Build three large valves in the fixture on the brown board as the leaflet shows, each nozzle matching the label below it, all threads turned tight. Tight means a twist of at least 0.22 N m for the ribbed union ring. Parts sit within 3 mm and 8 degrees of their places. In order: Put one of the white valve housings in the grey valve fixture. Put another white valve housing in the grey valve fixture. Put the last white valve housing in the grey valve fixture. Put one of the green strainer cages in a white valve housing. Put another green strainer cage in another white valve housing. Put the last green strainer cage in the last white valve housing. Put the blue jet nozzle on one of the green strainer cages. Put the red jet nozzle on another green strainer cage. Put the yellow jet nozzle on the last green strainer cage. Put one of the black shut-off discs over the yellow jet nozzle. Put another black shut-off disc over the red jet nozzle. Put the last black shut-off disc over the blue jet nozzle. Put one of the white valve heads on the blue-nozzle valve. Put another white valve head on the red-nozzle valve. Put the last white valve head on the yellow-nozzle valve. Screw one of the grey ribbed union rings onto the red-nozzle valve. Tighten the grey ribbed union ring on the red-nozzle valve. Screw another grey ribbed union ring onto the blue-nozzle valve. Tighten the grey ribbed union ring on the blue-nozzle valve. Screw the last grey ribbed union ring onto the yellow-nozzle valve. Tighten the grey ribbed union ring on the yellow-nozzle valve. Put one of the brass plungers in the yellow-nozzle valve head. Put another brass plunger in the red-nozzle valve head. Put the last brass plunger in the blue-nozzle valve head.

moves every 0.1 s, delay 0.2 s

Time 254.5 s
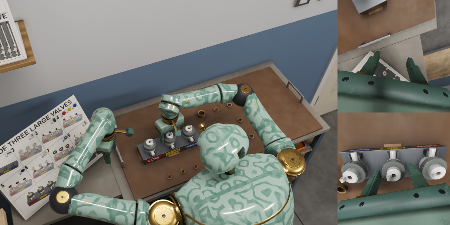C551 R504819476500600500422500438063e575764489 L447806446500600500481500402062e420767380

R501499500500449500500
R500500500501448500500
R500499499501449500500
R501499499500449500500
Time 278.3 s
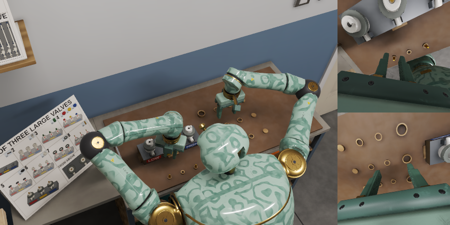C551 R566806497499600500407499464062e637760489 L505815447498600501597502475024e443742413

L501516489
L500508495
hold
L500500499
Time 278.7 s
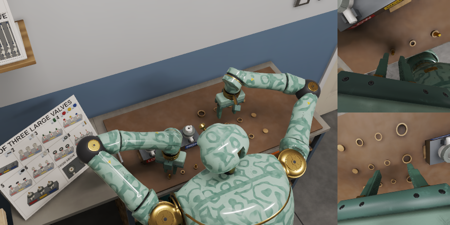C551 R566806497499600500407499464062e637760489 L505825437500600500597500474024e440747413

hold
hold
L500503500
L499506500
L499509499
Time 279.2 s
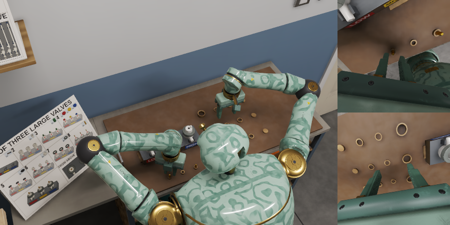C551 R566806497499600500407499464062e637760489 L505826437500600500597500474024e440748413

L499511499
L500509499
L500505500
L500502500
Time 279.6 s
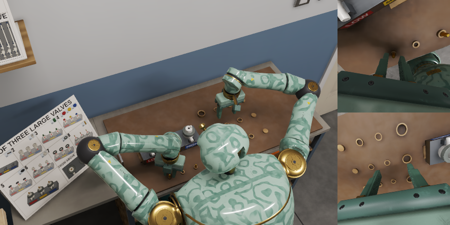C551 R566806497499600500407499464062e637760489 L504830437500600500597500474024e440750415

hold
hold
L500499499500500500475
hold
hold
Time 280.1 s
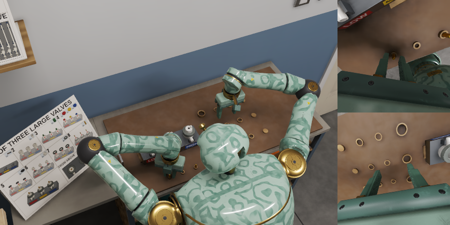C551 R566806497499600500407499464062e637760489 L504831437500600500597500474024e440751415

hold
hold
hold
L500490501
L498480503
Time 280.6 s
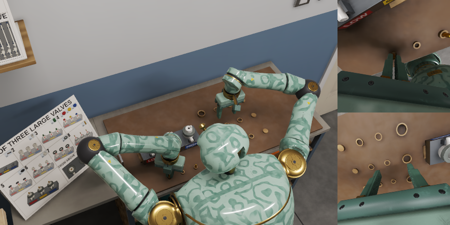C551 R566806497499600500407499464062e637760489 L504831437500600500596500474006e439751415

L492472511
L485468520
L480466527
L478467530
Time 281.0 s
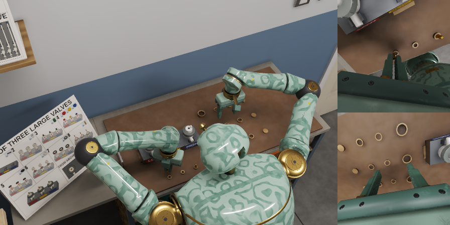C551 R566806497499600500407499464062e637760489 L502822440500600500597500474006e439747411

L477470533
L476473534
L477479533
L479486529
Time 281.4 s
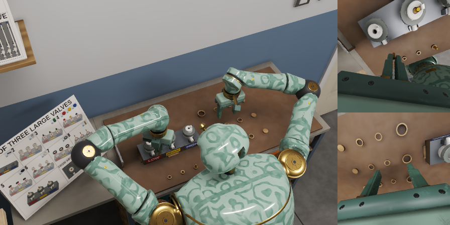C551 R566806497499600500407499464062e637760489 L492808454501600500597499474006e438744407

L484495521
L490502513
L496503506
hold
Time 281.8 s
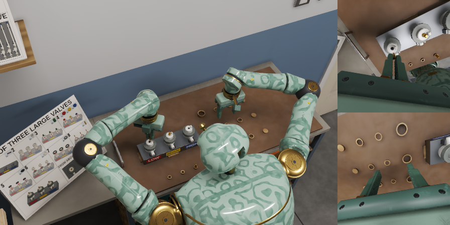C551 R566806497499600500407499464062e637760489 L484804466500600500597500474006e439744408

hold
hold
L500503500
L500507499
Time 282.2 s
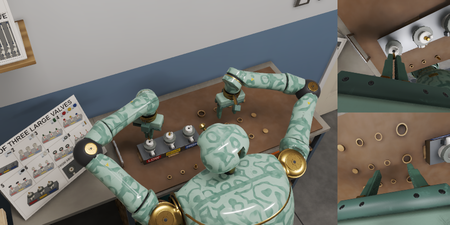C551 R566806497499600500407499464062e637760489 L484804467500600500597500474006e439745409

L500508499
L500508499
L501506500
L501504500
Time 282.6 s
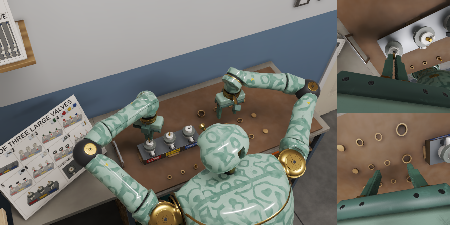C551 R566806497499600500407499464062e637760489 L484807467500600500597500474006e438746410

L500504499
L500504499
L500503499
L500502500
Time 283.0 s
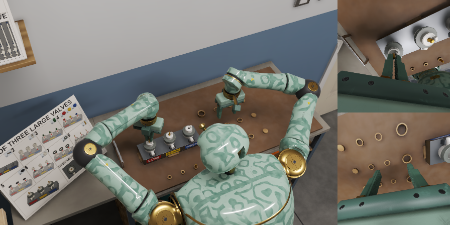C551 R566806497499600500407499464062e637760489 L484810467500600500597500474006e438747410

hold
hold
hold
L501500499500500500513
hold
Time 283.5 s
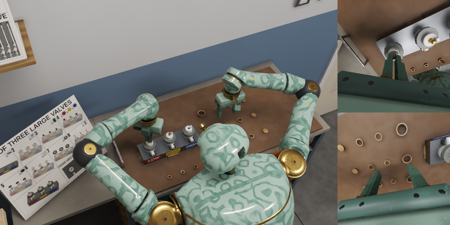C551 R566806497499600500407499464062e637760489 L484810467500600500597500474006e438748410

hold
hold
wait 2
R508498503 L501489499
R517496508 L504481498
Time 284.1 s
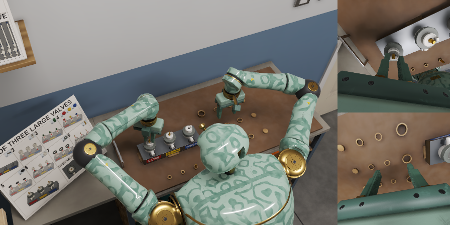C551 R566806497499600500407499464062e637760489 L484811467500600500597500474019e438748410

R526495512 L520486493
R532496515500500499500 L535496487500501500505
R533499516 L542506485
R530500515 L545514484
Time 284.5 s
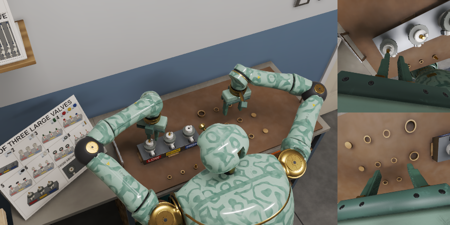C551 R574805501499600500407499464062e643760486 L489806465500600500597500474019e440745410

R523502511 L545520484500501499500
R514502506 L543522484
R506501503 L542523485
R502500501 L542524485500501500500
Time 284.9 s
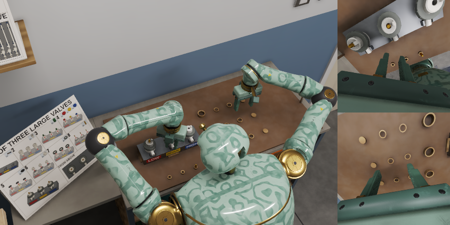C551 R585805506500600499407499464062e651762481 L509812458500600500596500472024e447742418

L539522486e527507525
L534520488e524507521
R500500499 L524515491e517507515
L515509494e510505509
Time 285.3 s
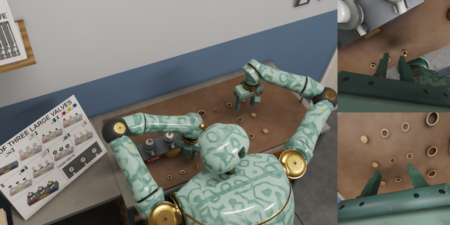C551 R586806507500600500407500464062e652762481 L526822451499600500596501471024e459743428

L508504497e505502504
L503501499500501499500e501501501
hold
hold
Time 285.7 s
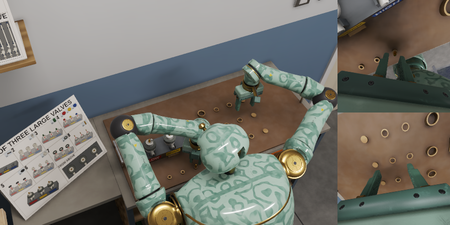C551 R586806507500600500407500464062e652763481 L531826449500600500596500471024e465745433

L501501498
L502503496
L502504497
L501504499
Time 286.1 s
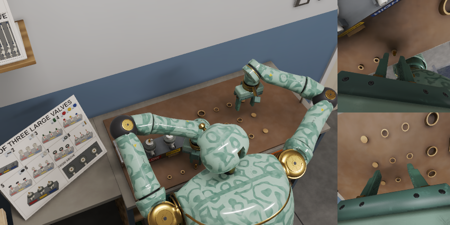C551 R586806507500600500407500464062e653763481 L532826449500600500596500471024e465745433

L500507500
L500510500
L500509499
L500506499
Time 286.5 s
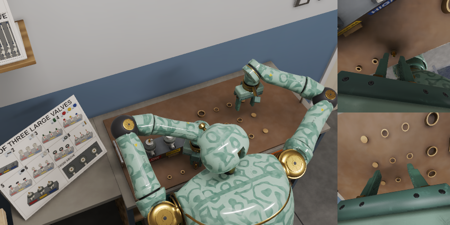C551 R586806507500600500407500464062e653763481 L532829449500600500596500471024e466746434

hold
hold
hold
L500499500501500500475
hold
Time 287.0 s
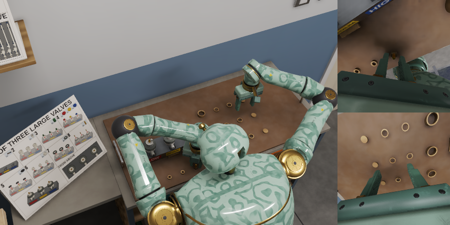C551 R586806507500600500407500464062e653763481 L532831449500600500596500471024e466748435

L500500499
hold
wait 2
L500490500
L499480504
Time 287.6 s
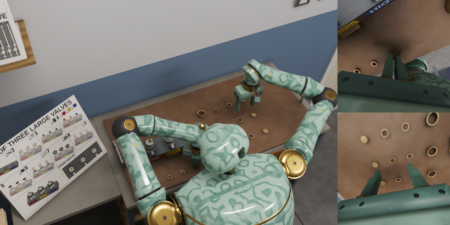C551 R586806507500600500407500464062e653763481 L532831449500600501596500471006e466748435

L497471514
L495467524
L494466532
L493467537
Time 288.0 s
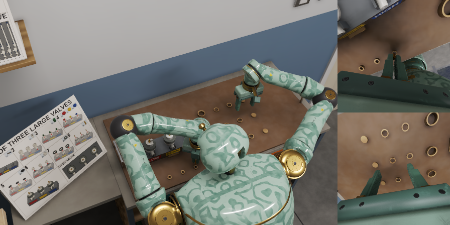C551 R586806507500600500407500464062e653763481 L531824452501600501596500471006e465744432

L492470539
L492474541500500500500
L492479539
L493486535
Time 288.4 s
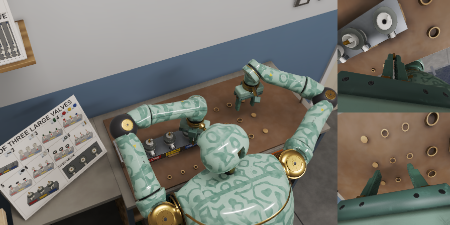C551 R586806507500600500407500464062e653763481 L528810467501600500596500471006e466741431

L495495526
L497502516
L498503507
L500501502
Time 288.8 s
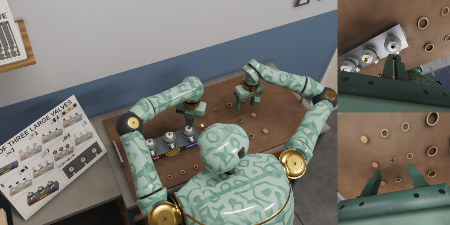C551 R586806507500600500407500464062e652763481 L526803482501600499596499471006e470743434

hold
hold
L500504499
L500507499500500501500
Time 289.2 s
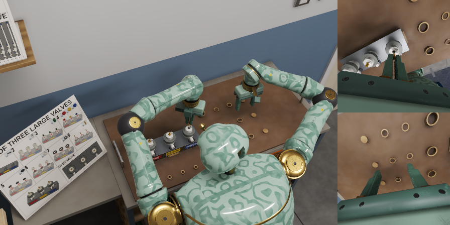C551 R586806507500600500407500464062e652763481 L525804484500600500596500471006e471744435

L500508499
L500508499
L500506499
L500504500
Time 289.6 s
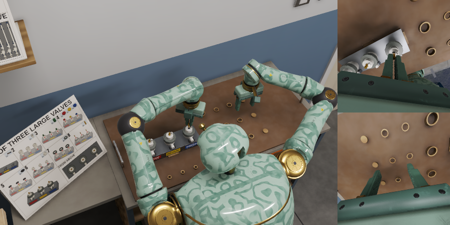C551 R586806507500600500407500464062e653763481 L525807484499600500596501471006e471745436

L500504500
L500504500
L500503499
L500502499
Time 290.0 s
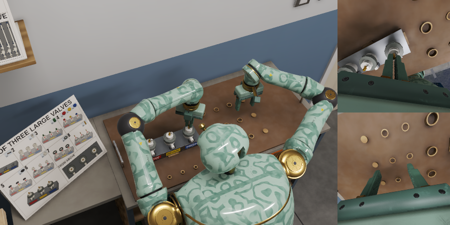C551 R586806507500600500407500464062e653763481 L525809484499600500596501471006e471746436

hold
hold
hold
L500499499500500500514
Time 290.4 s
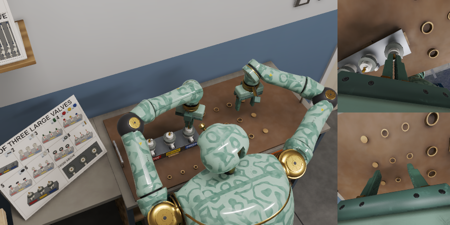C551 R586806507500600500407500464062e653763481 L525811484500600500596501471006e471747437

hold
hold
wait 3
L501491498
L500482494
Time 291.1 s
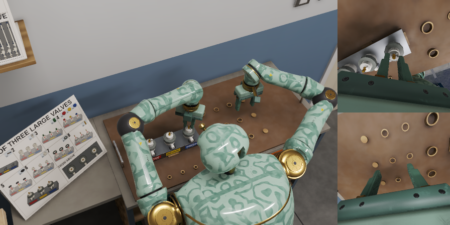C551 R586806507500600500407500464062e653763481 L525811484500600500596500471020e470747436

L499477481
L499476468500500500540
L499478464500500500540
L499482466499500499535
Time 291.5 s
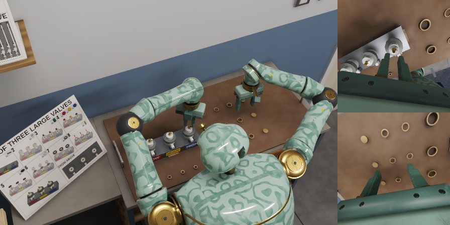C551 R586806507500600500407500464062e653763481 L525804481500600500596500471020e469743434

L499489474
L499495482
L500499490
hold
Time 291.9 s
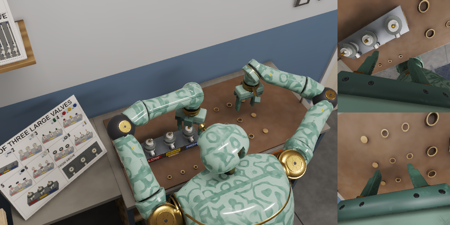C551 R586806507500600500407500464062e653763481 L524797467500600500596500471069e464736426

hold
hold
hold
hold
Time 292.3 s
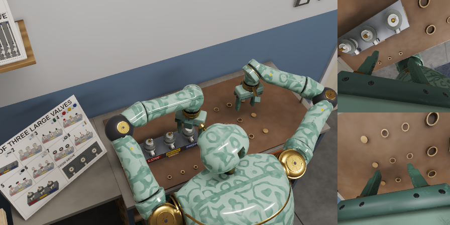C551 R586806507500600500407500464062e653763481 L524797465501600500596499471069e463735425

hold
hold
hold
hold
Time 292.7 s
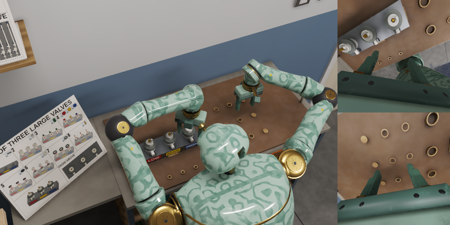C551 R586806507500600500407500464062e653763481 L524797465500600500596499471069e463735425

hold
hold
hold
hold
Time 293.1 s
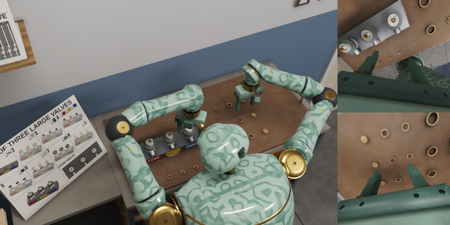C551 R586806507500600500407500464062e653763481 L524797465500600499596499471069e463735425

done
